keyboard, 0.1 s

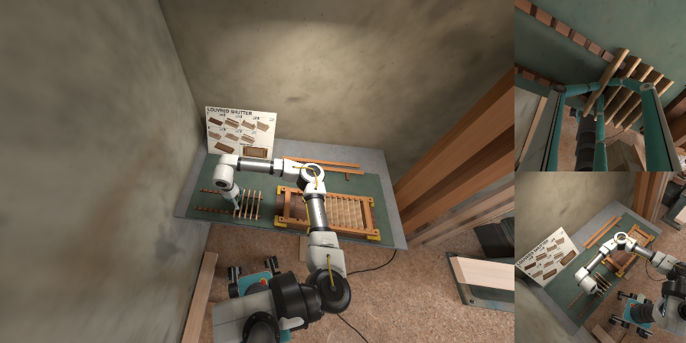R -117 951 359, 9 100 -1, 99 -9 -14, 17, tips 0 -5 199, 17 10 199, -17 10 200. Base. Camera 999, 0 86 50, 100 0 0

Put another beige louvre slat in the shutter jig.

> r10 x15
